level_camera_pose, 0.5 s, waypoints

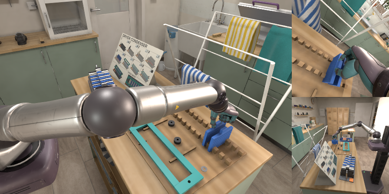R 294 525 533, 0 100 0, 85 0 53, 13, tips 15 26 124, 16 66 125, 6 43 71, -10 40 63, -21 39 57. Base. Camera 639, 0 59 81, 100 0 0
R573631383500600500585500553013t500500500i500500500m500500500r500500500l500500500 B500500500

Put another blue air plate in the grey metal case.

R568603386500600500585500552000t502517496i502483495m500500495r500500496l500501496
